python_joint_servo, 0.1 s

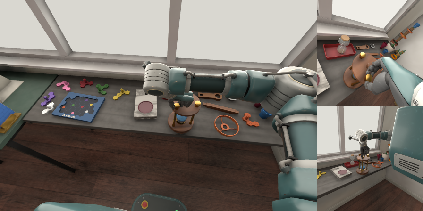R joints 86 19 -93 111 61 -116 139, 474 -4 198, 1 2 -100, 62 -78 -1, 18, tips 13 29 124, 24 62 125, 6 63 125, -10 42 56, -22 42 51. Torso joints 692. Base. Camera 126 11 645, 59 11 -80, 18 -98 0
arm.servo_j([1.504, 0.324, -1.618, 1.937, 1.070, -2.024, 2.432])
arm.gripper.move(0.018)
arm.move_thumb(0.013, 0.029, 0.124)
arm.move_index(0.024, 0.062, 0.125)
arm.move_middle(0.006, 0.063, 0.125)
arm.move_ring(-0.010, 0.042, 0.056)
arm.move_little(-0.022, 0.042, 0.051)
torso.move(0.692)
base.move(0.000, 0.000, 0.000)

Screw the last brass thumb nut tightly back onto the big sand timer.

arm.servo_j([1.590, 0.243, -1.707, 1.794, 1.308, -2.035, 2.735])
arm.gripper.move(0.004)
arm.move_thumb(0.015, 0.040, 0.121)
arm.move_index(0.023, 0.058, 0.124)
arm.move_middle(0.006, 0.058, 0.123)
arm.move_ring(-0.010, 0.043, 0.056)
arm.move_little(-0.021, 0.041, 0.051)
